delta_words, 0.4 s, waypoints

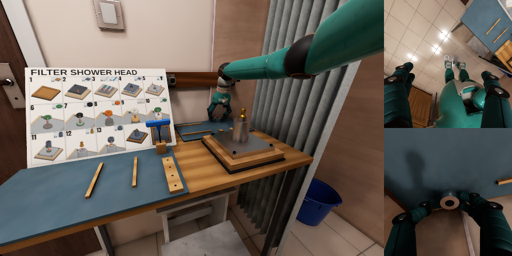R 138 221 695, -4 96 28, -99 0 -12, 42, tips 0 -30 146, 12 29 147, -12 29 147. L -298 -138 -91, 5 100 6, 59 -7 81, 126, tips 0 75 145, 12 -74 147, -12 -74 147. Base. Head -52 22. Camera 251, 0 37 93, 100 0 0

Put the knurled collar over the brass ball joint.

R right 0 close 27t500508500i500493500m500492500 L right 0 B500500500
